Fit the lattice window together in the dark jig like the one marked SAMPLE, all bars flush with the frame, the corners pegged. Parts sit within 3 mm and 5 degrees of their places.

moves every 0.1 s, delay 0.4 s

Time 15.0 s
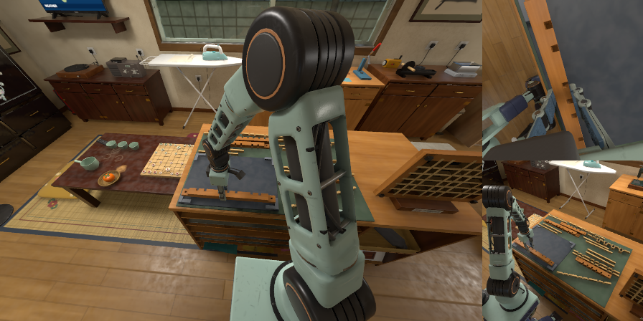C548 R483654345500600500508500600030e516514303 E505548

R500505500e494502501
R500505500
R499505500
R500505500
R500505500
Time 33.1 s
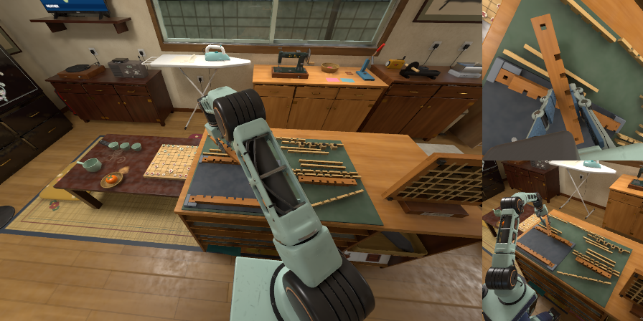C548 R477648408518598513579478557031e496545324 E505548

R465503460499526502500
R473507469499522501500
R483512480499513501500
R491514490
R497510497
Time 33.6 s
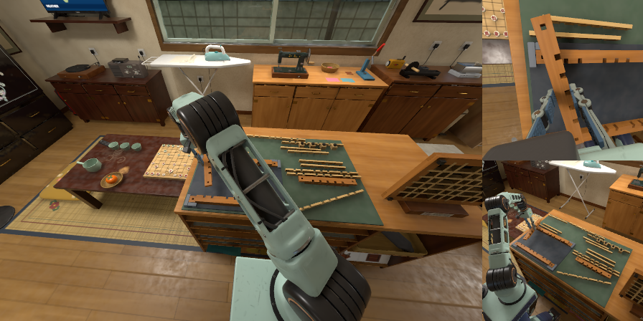C547 R453648381518598501598482504031e484543313 E505548

hold
hold
hold
hold
R502500501501500504500e503493497
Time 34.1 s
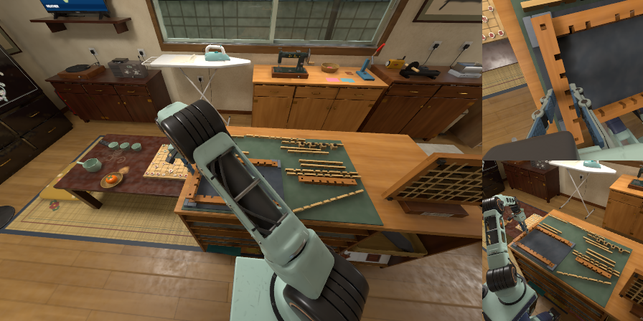C548 R448653375518598498598482493031e480545312 E505548

R503500501502500507500
R503501501501500505500
R501503501
R500506500
R500505500
R500504500
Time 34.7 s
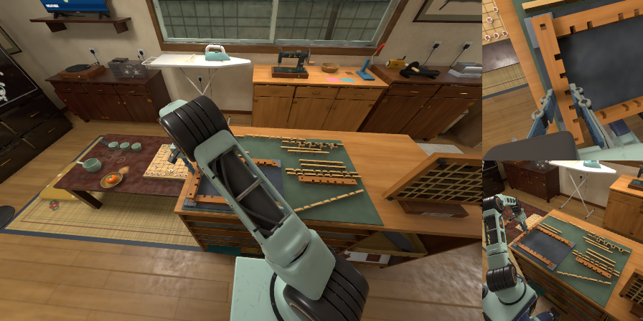C547 R448653376510599500599490492031e482541311 E505548

R500504500
R500505500
R500505500
R500505500
R500505500
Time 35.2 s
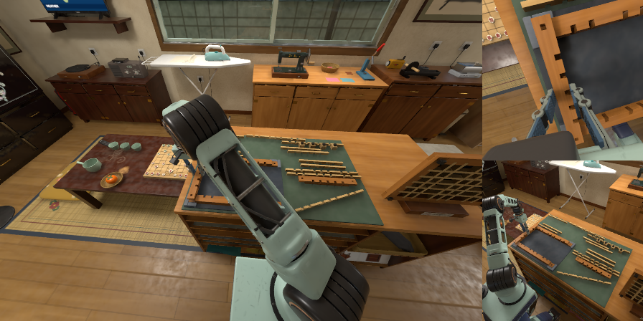C548 R448656376511599500599489492031e482543312 E505548

R500505500
R500504500
R500504500
R500504500
hold
